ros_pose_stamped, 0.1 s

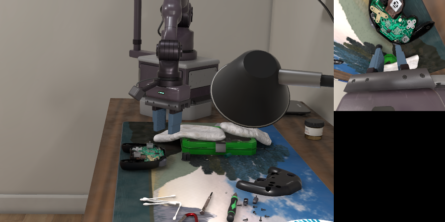R 383 309 81, 1 0 -100, 13 -99 0, 31. Camera 1335 1158 437, -72 -65 -24, -67 74 3
pose: {position: {x: 0.3835, y: 0.3086, z: 0.0813}, orientation: {x: -0.998, y: -0.067, z: -0.003, w: 0.000}}
gripper: {position: 0.0309}

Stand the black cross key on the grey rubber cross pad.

pose: {position: {x: 0.3620, y: 0.3349, z: 0.0723}, orientation: {x: -0.995, y: -0.101, z: -0.003, w: 0.001}}
